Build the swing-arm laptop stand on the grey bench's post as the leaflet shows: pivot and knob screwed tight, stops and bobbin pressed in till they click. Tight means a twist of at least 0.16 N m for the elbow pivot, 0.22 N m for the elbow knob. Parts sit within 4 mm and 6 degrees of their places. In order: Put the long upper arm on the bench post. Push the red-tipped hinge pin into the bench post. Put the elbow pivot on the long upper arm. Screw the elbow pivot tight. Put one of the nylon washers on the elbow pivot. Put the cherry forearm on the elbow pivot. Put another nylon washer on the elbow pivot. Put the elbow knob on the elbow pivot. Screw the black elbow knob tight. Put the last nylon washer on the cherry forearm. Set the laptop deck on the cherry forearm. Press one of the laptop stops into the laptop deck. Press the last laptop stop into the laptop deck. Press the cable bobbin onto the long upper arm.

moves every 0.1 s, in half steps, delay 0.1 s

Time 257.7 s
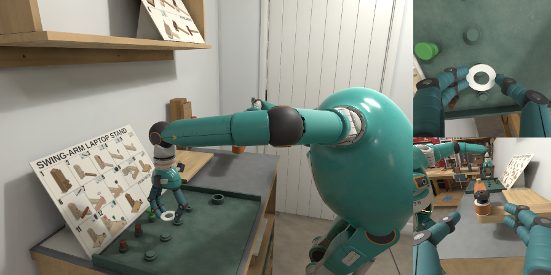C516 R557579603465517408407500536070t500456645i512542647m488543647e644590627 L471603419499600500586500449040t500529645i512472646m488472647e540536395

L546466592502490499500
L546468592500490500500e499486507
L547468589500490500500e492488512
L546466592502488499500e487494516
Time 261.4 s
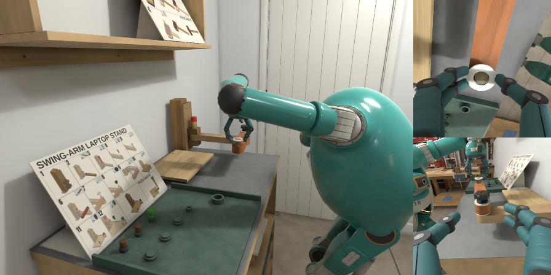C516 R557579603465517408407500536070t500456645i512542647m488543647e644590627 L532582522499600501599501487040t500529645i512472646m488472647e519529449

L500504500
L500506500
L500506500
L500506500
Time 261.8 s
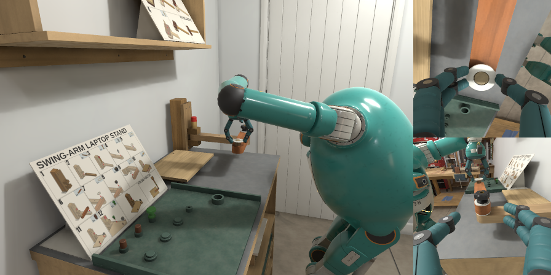C516 R557579603465517408407500536070t500456645i512542647m488543647e644590627 L532583522499600501599501487040t500529645i512472646m488472647e519529449

L500508500
L500510500
L500510500
L500510500
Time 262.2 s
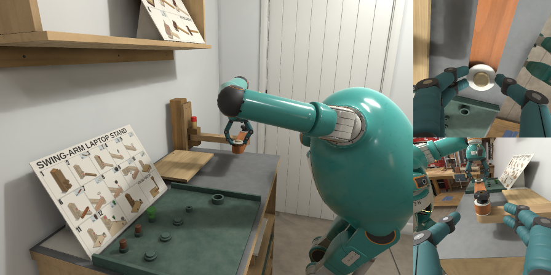C516 R557579603465517408407500536070t500456645i512542647m488543647e644590627 L531585522499600501599501487040t500529645i512472646m488472647e519530449

L500508500
L500506500
hold
hold
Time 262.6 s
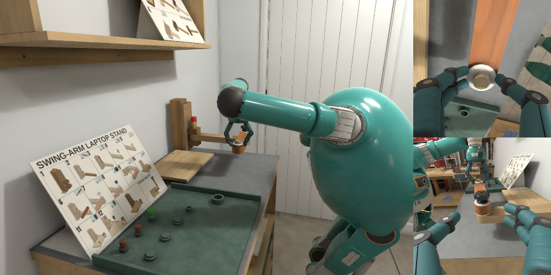C516 R557579603465517408407500536070t500456645i512542647m488543647e644590627 L531586522499600501599501487040t500529645i512472646m488472647e519531449

hold
L500500500500498500500t500496499i500503499m500504499
L500500500500496500500t500501500i500501500m500501500
Lt500502500i500498500m500498500
L500500500500502500500t500502500i500497500m500497500
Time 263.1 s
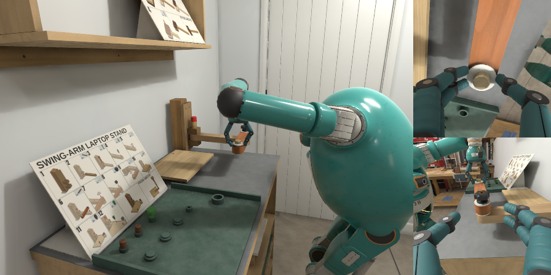C516 R557579603465517408407500536070t500456645i512542647m488543647e644590627 L532586522499600501599501489043t500531645i512471646m488471647e519531449

Lt500503500i500496500m500496500
L500500500500502500500t500507500i500492500m500492500
Lt500515500i500485500m500485500
Lt500522500i500478500m500479500
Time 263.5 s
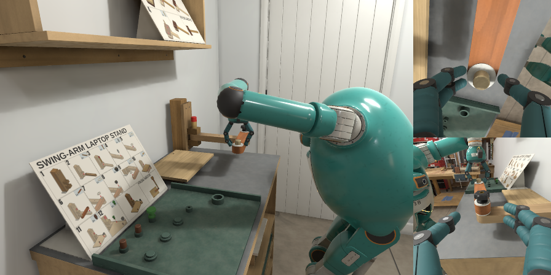C516 R557579603465517408407500536070t500456645i512542647m488543647e644590627 L532586522499600501599501487054t500536645i512465647m488465647e519531449

Lt500524500i500475500m500475500
Lt500526500i500478500m500477500
Lt500517500i500483500m500483500
Li500490499m500490499
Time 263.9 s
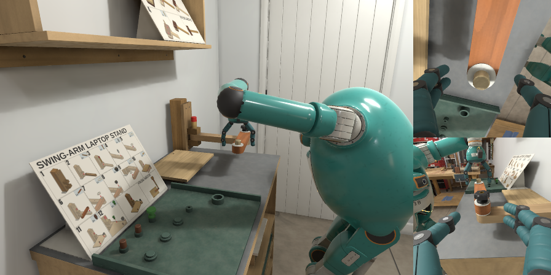C516 R557579603465517408407500536070t500456645i512542647m488543647e644590627 L532586522499600501599501487118t500569646i512434647m488434647e519531449

Lt500503499
hold
Lt500501500i500499500
Rt500497500i500504500m500503500
